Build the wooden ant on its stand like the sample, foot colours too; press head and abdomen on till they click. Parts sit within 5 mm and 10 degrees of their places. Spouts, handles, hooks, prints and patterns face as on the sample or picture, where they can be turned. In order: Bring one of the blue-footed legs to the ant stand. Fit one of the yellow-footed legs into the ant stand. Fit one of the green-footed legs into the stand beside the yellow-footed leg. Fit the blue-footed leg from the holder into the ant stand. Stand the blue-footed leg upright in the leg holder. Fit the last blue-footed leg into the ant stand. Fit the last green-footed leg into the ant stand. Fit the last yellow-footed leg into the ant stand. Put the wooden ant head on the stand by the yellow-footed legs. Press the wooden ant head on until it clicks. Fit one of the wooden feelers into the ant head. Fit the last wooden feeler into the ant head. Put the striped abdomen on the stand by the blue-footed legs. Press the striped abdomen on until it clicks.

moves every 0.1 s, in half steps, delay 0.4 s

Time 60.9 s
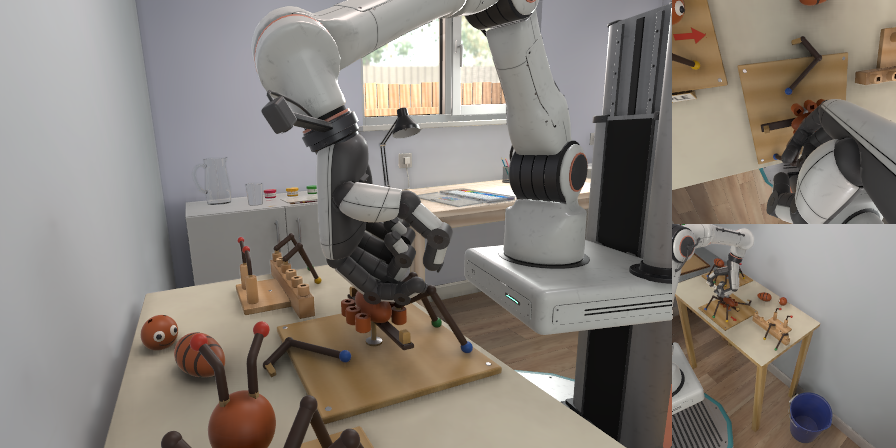C512 R523541361581554475457582538006t524546655i525585656m509561605r486557594l470556585e567447428

R488504503470478504500i499500500
R486506505472478506500i500499500m499502502
R486508505471480508500
R486508505471480508500
R483508507471480510500
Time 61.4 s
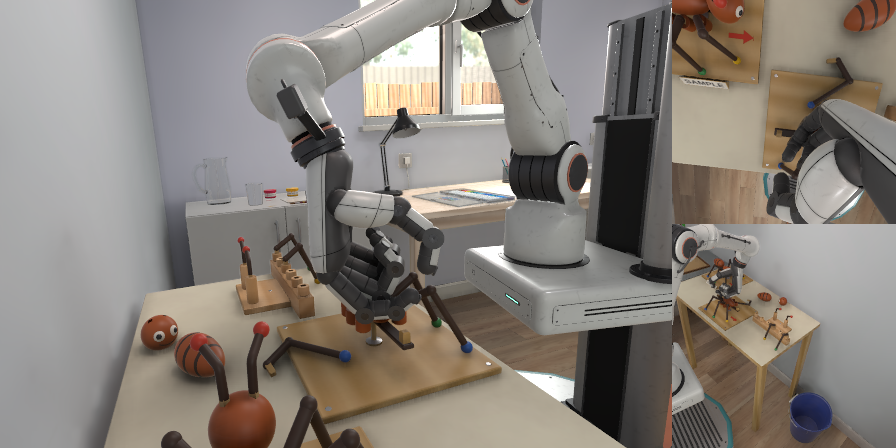C512 R521543361585549482451587504007t524546655i525588657m509560604r486557594l470556585e565448430

R482510507471480512500
R480508507473482514500
R478508507473482516500
R475508508475482518500
R473508510475484520500
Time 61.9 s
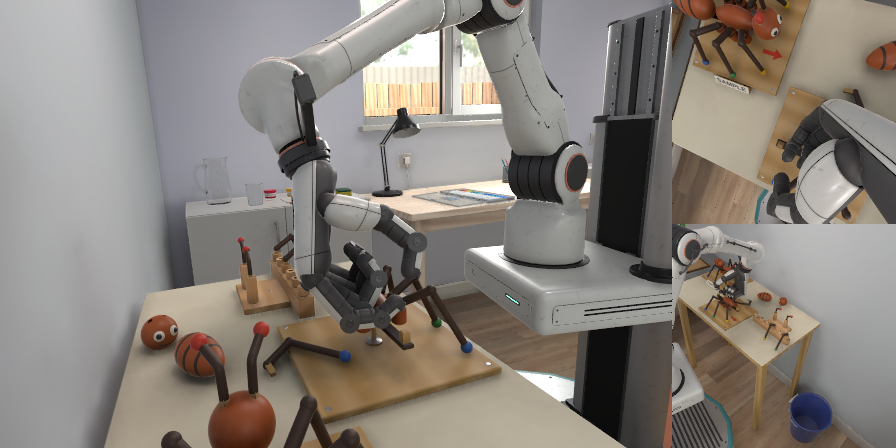C512 R517545362584552487446579471008t524546655i525588657m508562606r486557594l470556585e564448432

R471508510477484520500
R469508512476484522500
R467510512478484525500
R465510514480486527500
R465512514480486527500
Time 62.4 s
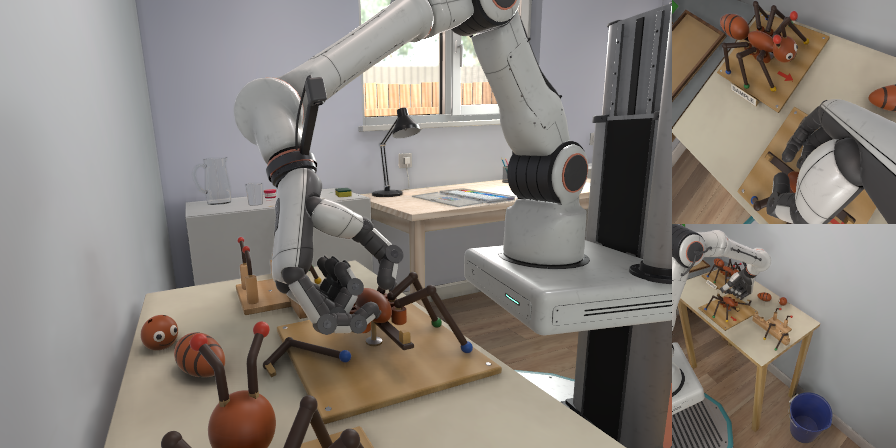C512 R509548364577563489443560444008t524546655i525587657m508562606r486557594l470556585e562448435

R463512518482488529500
R459512519484488531500
R456512521486488531500
R456514523488488533500
R456512525490490533500
